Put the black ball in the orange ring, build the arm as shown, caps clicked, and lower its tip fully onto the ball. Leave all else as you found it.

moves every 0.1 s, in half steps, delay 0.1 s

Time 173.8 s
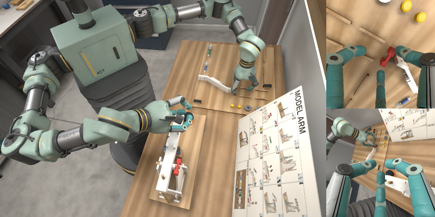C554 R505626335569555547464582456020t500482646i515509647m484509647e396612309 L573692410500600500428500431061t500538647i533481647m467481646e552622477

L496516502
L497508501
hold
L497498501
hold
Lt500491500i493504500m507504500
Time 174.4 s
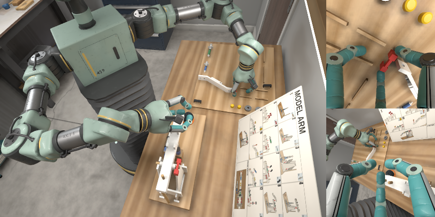C554 R505626335569555547464582456020t500482646i515509647m484509647e396612309 L573695410500600499428500431061t500538647i533481647m467481646e552623477

Lt500497500i497501500m502501500
Lt500494498i493504498m507504498
Lt500493497i490506497m510507497
Lt500491498i490506497m511507497
Lt500491498m510508497
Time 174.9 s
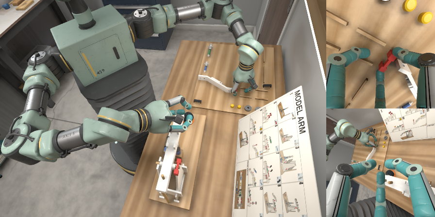C554 R505626335569555547464582456020t500482646i515509647m484509647e396612309 L573695410500600499428500431047t500533646i524486645m472482646e552623477

Lt500491498i496503499m508509497
Lm507511497
hold
hold
R482502491496500495500 L497492501
R463506480491498488500 L497486501m506512497
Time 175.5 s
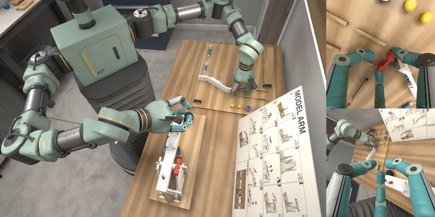C554 R505626335569555547464582456020t500482646i515509647m484509647e395612309 L573695410500600499428500431042t500533646i519490643m474481646e552623477

R435514461485496479500 L497474501
R412518445478496471500 L496460500501498498500
R392524431473496463500 L491440495501492498500
R382526425468496460500 L484420488499482497500
R378530423466496459500 L471400474498464496500
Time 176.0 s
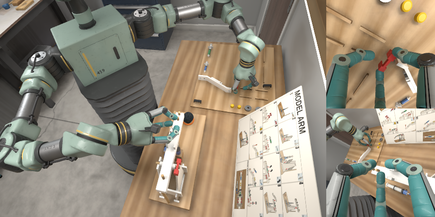C554 R492630326577549542478581445020t500482646i515509647m484509647e378619306 L573689410500600500429500430042t500533646i518490643m473482646e552621477

R376530423464496460500 L461386463496448495500
R376530423463498461500 L453378453496436495500
R377530422461500463500 L450378451496430495500
R384528426462502466500 L446376449494428494500m507512497
R394526432466502468500 L447374448494426494500
